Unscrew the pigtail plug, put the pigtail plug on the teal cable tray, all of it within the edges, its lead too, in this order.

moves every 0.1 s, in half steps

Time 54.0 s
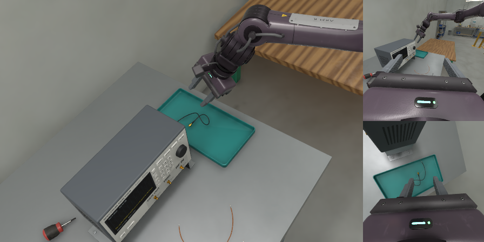C551 R487682414448585512451459577050e592616379 L466650262528507596596505472110e506628142

hold
hold
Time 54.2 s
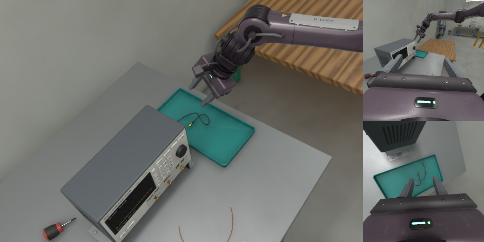C551 R487682414448585512451459577050e592616379 L466650262528507596596505472110e506628142

done
